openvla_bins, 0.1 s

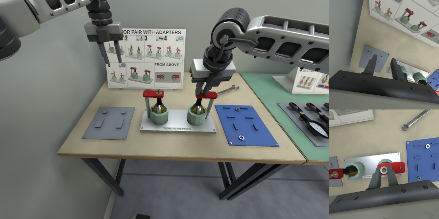R 130 -65 448, -3 48 88, 100 -5 6, 18. L -202 -197 504, 0 72 69, 99 -10 10, 39. Base. Head 8 44. Camera 421, 0 -72 -70

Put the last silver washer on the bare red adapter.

128 128 128 128 128 128 65 128 128 128 128 128 128 90 128 128 128 128 128
